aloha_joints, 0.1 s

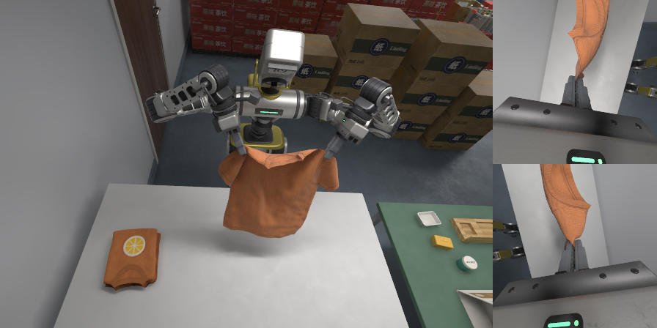R joints 116 38 -63 87 106 -100 -35, 451 -129 1344, 36 41 -84, 92 0 40, 4. L joints 114 38 -61 87 105 -101 -35, 452 128 1343, 36 -41 -84, -92 0 -39, 3. Torso joints 453. Base. Camera 934 -180 1892, -62 9 -78, 2 99 10
[1.995, 0.655, -1.060, 1.519, 1.830, -1.758, -0.609, 0.03, 2.023, 0.670, -1.100, 1.524, 1.853, -1.737, -0.615, 0.04, 0.453, 0.000, 0.000, 0.000]

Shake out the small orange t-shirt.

[2.024, 0.622, -1.057, 1.456, 1.863, -1.810, -0.601, 0.05, 2.051, 0.640, -1.095, 1.467, 1.884, -1.789, -0.608, 0.05, 0.452, 0.000, 0.000, 0.000]
